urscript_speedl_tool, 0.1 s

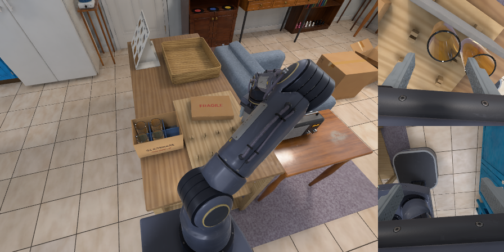R 464 234 -286, 0 100 0, 25 0 -97, 110. L 286 667 568, 0 100 0, 65 0 -76, 72. Base. Head 76 52. Camera 828, 0 78 62, 100 0 0

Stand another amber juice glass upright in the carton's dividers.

speedl(in_tool([0.000, 0.000, 0.000, 0.00, 0.00, 0.00]), a=5) # right
rq_move(0) # right
speedl(in_tool([0.012, 0.011, -0.002, 0.00, 0.00, 0.00]), a=5) # left
rq_move(81) # left
set_base([0.000, 0.000, 0.00])
set_head([0.00, 0.00])
